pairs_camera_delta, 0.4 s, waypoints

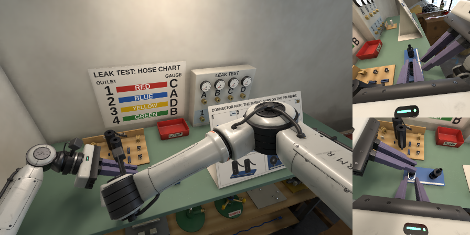R -132 220 534, -15 31 94, 97 -14 20, 24. L -148 184 565, 82 29 49, 28 55 -79, 12. Base. Camera 553, 0 -83 -56

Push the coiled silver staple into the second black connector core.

R: position x=-4 y=-8 z=+12 rotation rx=+0.0 ry=-0.1 rz=+0.0 grip=-6 | L: position x=+0 y=+0 z=+0 rotation rx=-0.4 ry=+0.4 rz=+0.2 grip=-4 | base forward=+0 left=+0 turn_left=+0.0
